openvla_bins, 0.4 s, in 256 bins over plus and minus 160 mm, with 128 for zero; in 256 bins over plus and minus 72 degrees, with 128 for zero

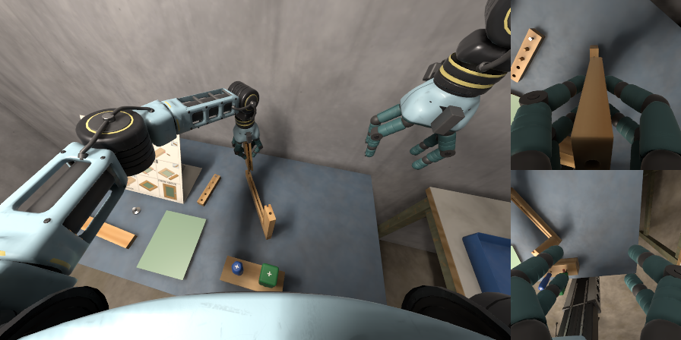R 269 -38 355, 0 57 82, 94 28 -19, 68, tips 19 -42 131, 19 42 131, -19 42 131, -19 -42 131. L -28 -68 674, 3 58 81, 96 -24 14, 13, tips 19 14 130, 19 -15 131, -19 -15 131, -19 14 131. Base. Head 0 55. Camera 720, 0 -57 -82

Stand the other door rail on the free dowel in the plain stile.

128 128 128 128 128 128 156 128 128 128 128 128 128 128 128 128 128 128 128 128 131 133 128 128 128 0 128 128 128 128 128 128 128 128 128 128 128 128 128 128 128 128 128
